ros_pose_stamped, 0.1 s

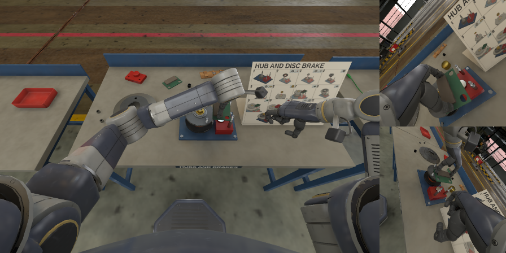R 381 -309 208, 0 0 -100, 70 71 1, 28, tips 17 17 107, 16 77 107, 6 43 74, -10 41 66, -21 40 59. L 497 -120 187, -1 1 -100, -100 10 1, 78, tips 14 -1 125, 23 -95 127, 6 -94 125, -11 -43 56, -22 -42 51. Base. Head 0 57. Camera 103 -2 654, 54 0 -84, 0 -100 0
right_pose: {position: {x: 0.3811, y: -0.3090, z: 0.2075}, orientation: {x: 0.381, y: 0.924, z: 0.003, w: 0.001}}
right_gripper: {position: 0.0280}
right_thumb: {thumb_x: 0.0166, thumb_y: 0.0170, thumb_z: 0.1065}
right_index: {index_x: 0.0165, index_y: 0.0767, index_z: 0.1072}
right_middle: {middle_x: 0.0060, middle_y: 0.0434, middle_z: 0.0739}
right_ring: {ring_x: -0.0095, ring_y: 0.0405, ring_z: 0.0662}
right_little: {little_x: -0.0214, little_y: 0.0396, little_z: 0.0592}
left_pose: {position: {x: 0.4974, y: -0.1195, z: 0.1874}, orientation: {x: 0.672, y: -0.740, z: -0.004, w: 0.000}}
left_gripper: {position: 0.0783}
left_thumb: {thumb_x: 0.0140, thumb_y: -0.0013, thumb_z: 0.1248}
left_index: {index_x: 0.0228, index_y: -0.0952, index_z: 0.1274}
left_middle: {middle_x: 0.0058, middle_y: -0.0940, middle_z: 0.1254}
left_ring: {ring_x: -0.0105, ring_y: -0.0426, ring_z: 0.0561}
left_little: {little_x: -0.0220, little_y: -0.0419, little_z: 0.0509}
base: {forward: 0.0000, left: 0.0000, turn_left: 0.000}
head: {pan: 0.002, tilt: 0.999}

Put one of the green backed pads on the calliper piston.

right_pose: {position: {x: 0.3809, y: -0.3091, z: 0.2076}, orientation: {x: 0.381, y: 0.925, z: 0.002, w: 0.001}}
right_gripper: {position: 0.0284}
right_thumb: {thumb_x: 0.0165, thumb_y: 0.0167, thumb_z: 0.1064}
right_index: {index_x: 0.0165, index_y: 0.0768, index_z: 0.1071}
right_middle: {middle_x: 0.0060, middle_y: 0.0435, middle_z: 0.0732}
right_ring: {ring_x: -0.0095, ring_y: 0.0403, ring_z: 0.0658}
right_little: {little_x: -0.0212, little_y: 0.0395, little_z: 0.0584}
left_pose: {position: {x: 0.5208, y: -0.1476, z: 0.1803}, orientation: {x: 0.702, y: -0.712, z: 0.001, w: 0.000}}
left_gripper: {position: 0.0637}
left_thumb: {thumb_x: 0.0157, thumb_y: -0.0388, thumb_z: 0.1208}
left_index: {index_x: 0.0222, index_y: -0.0836, index_z: 0.1290}
left_middle: {middle_x: 0.0055, middle_y: -0.0734, middle_z: 0.1231}
left_ring: {ring_x: -0.0103, ring_y: -0.0425, ring_z: 0.0561}
left_little: {little_x: -0.0215, little_y: -0.0419, little_z: 0.0508}
base: {forward: -0.0001, left: 0.0001, turn_left: 0.000}
